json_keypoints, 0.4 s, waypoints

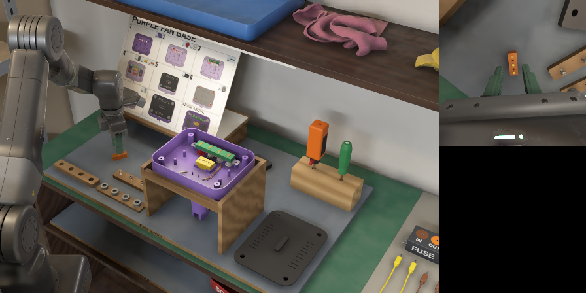R 642 -125 841, 0 0 -100, -91 -42 0, 32. Camera -757 -458 1908, 79 1 -61, 1 -100 -1
{"arm": {"points": [642.1, -125.8, 961.0, 665.2, -114.4, 841.0, 618.3, -136.0, 841.0]}}

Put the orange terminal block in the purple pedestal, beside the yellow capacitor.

{"arm": {"points": [641.2, -127.0, 930.8, 664.6, -115.7, 810.8, 617.7, -137.3, 810.8]}}
